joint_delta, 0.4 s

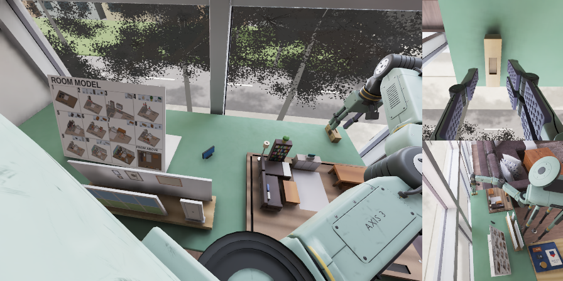R joints 35 97 -83 46 92 -92 -13, 926 -123 71, 13 6 -99, -42 91 0, 41. Torso joints 567. Base. Head 34 48. Camera 221 44 515, 55 37 -74, 56 -83 0

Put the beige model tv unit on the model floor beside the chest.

R504491498509496508499500 B500500500 E499500
